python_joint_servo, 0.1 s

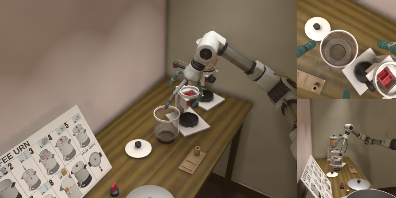R joints 122 93 -80 85 -101 97 -68, 512 -657 233, 36 -17 -92, -53 -85 -5, 149, tips 0 -81 200, 70 40 200, -70 40 200. Torso joints 199. Base. Camera 513 465 986, 9 -82 -56, -99 -11 -1
arm.servo_j([2.126, 1.616, -1.392, 1.490, -1.762, 1.701, -1.188])
arm.gripper.move(0.149)
arm.move_thumb(0.000, -0.081, 0.200)
arm.move_index(0.070, 0.040, 0.200)
arm.move_middle(-0.070, 0.040, 0.200)
torso.move(0.199)
base.move(0.000, 0.000, 0.000)

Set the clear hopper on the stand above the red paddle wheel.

arm.servo_j([2.094, 1.569, -1.408, 1.408, -1.706, 1.635, -1.050])
arm.move_middle(-0.070, 0.041, 0.200)
